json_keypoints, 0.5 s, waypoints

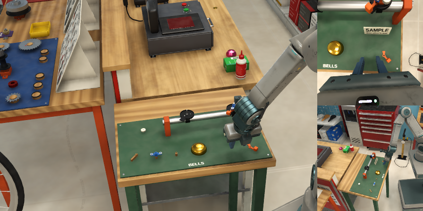R 464 7 43, 36 -11 -93, -25 -97 1, 34. Camera -450 691 1080, 73 -32 -60, -46 -89 -8
{"arm": {"points": [421.0, 19.8, 154.7, 471.0, 33.4, 43.1, 457.2, -19.1, 43.8]}}

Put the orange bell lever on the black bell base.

{"arm": {"points": [391.8, -54.6, 149.2, 433.1, -15.3, 40.2, 446.6, -67.8, 39.9]}}
